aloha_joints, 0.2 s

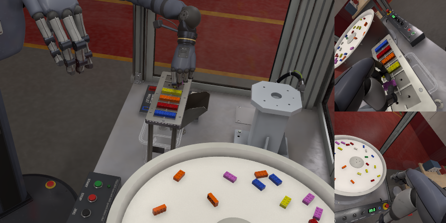R joints 118 10 -80 65 -102 94 -126, 610 -11 1380, 0 0 -100, 100 0 0, 96, tips 15 -12 123, 21 106 124, 4 106 125, -13 107 122, -28 104 102. L joints -24 71 23 95 103 -70 -62, 406 489 979, 0 4 -100, -60 80 3, 4, tips 18 -33 107, 19 -59 108, 6 -45 62, -11 -44 55, -22 -42 50. Torso joints 784. Base. Camera 1146 -297 1721, -55 56 -62, 68 73 6
[-0.416, 1.242, 0.402, 1.651, 1.792, -1.219, -1.079, 0.04, 0.018, -0.033, 0.107, 0.019, -0.059, 0.108, 0.006, -0.045, 0.062, -0.011, -0.044, 0.055, -0.022, -0.042, 0.050, 2.059, 0.180, -1.393, 1.141, -1.774, 1.640, -2.201, 1.00, 0.015, -0.012, 0.123, 0.021, 0.106, 0.124, 0.004, 0.106, 0.125, -0.013, 0.107, 0.122, -0.028, 0.104, 0.102, 0.784, 0.000, 0.000, 0.000]

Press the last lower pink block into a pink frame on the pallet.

[-0.379, 1.268, 0.357, 1.620, 1.824, -1.228, -1.083, 0.00, 0.019, -0.044, 0.101, 0.020, -0.049, 0.102, 0.006, -0.045, 0.062, -0.010, -0.044, 0.055, -0.021, -0.042, 0.051, 2.058, 0.178, -1.393, 1.139, -1.774, 1.640, -2.202, 1.00, 0.015, -0.012, 0.123, 0.021, 0.106, 0.124, 0.004, 0.106, 0.125, -0.013, 0.107, 0.122, -0.028, 0.104, 0.102, 0.784, 0.000, 0.000, 0.000]
